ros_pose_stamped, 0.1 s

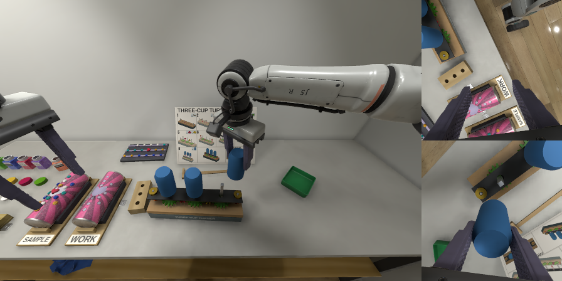R 487 -20 243, 15 -13 -98, 62 78 -1, 56. L 270 351 328, 0 0 -100, -99 14 0, 69. Base. Head 10 38. Camera 155 15 573, 78 13 -61, 17 -99 0
right_pose: {position: {x: 0.4870, y: -0.0204, z: 0.2430}, orientation: {x: 0.327, y: 0.940, z: -0.040, w: 0.091}}
right_gripper: {position: 0.0564}
left_pose: {position: {x: 0.2702, y: 0.3511, z: 0.3278}, orientation: {x: 0.658, y: -0.753, z: 0.000, w: 0.000}}
left_gripper: {position: 0.0693}
base: {forward: 0.0000, left: 0.0000, turn_left: 0.000}
head: {pan: 0.167, tilt: 0.662}

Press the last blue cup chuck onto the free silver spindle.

right_pose: {position: {x: 0.4821, y: -0.0152, z: 0.2481}, orientation: {x: 0.325, y: 0.941, z: -0.038, w: 0.091}}
right_gripper: {position: 0.0464}
left_pose: {position: {x: 0.2704, y: 0.3501, z: 0.3278}, orientation: {x: 0.658, y: -0.753, z: 0.000, w: 0.000}}
head: {pan: 0.164, tilt: 0.662}
